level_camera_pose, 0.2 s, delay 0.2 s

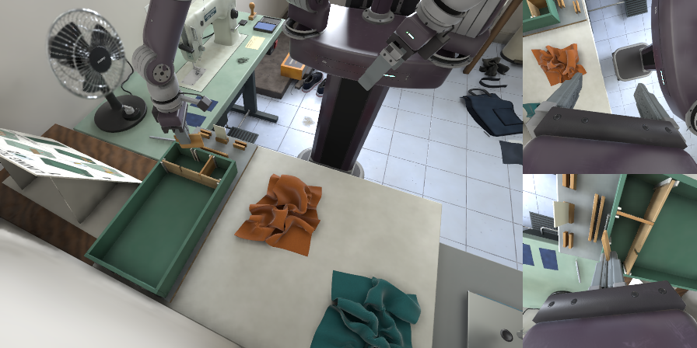R -232 533 468, 0 100 0, 4 0 -100, 4. L 233 337 463, -28 94 21, 72 7 69, 94. Base. Camera 657, -3 84 54, 100 4 0
R442633367500600500504500400004 L558584366472594521572507569094 B500500500

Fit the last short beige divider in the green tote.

R441634363499600500555500417005
